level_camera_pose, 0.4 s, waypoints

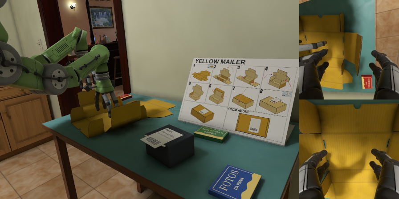R -223 325 931, 0 100 0, -61 0 79, 110, tips 18 -62 147, 18 64 147, -18 63 147, -18 -63 147. L -334 236 1079, 8 99 -10, -60 13 79, 111, tips 18 64 147, 18 -63 147, -18 -63 147, -18 64 147. Base. Camera 388, -2 29 96, 100 8 0
R444581483500600500439500579110t500500500i500500500m500500500r500500500 L416559520508599490440513579111t500500500i500500500m500500500r500500500 B500500500

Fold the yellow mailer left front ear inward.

R438583480500600500439500579086t500509500i500485500m500486500r500514500 L411557508504600495440506580083t500490500i500519500m500518500r500483500
